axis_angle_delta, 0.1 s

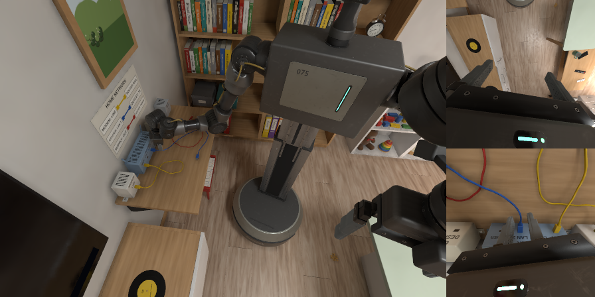R 254 -654 79, 7 -10 -99, 84 55 0, 28. L 589 142 636, 0 0 -100, 0 100 0, 110. Base. Camera 754 -43 969, -56 -26 -79, -42 91 0

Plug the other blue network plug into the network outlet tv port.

right position: -1.4 3.9 -0.5; rotation: -0.10 -0.02 0.99 15.7
left position: 0.1 0.1 0.0; rotation: -0.94 -0.33 0.01 0.1
base: 0.0 0.0 0.0
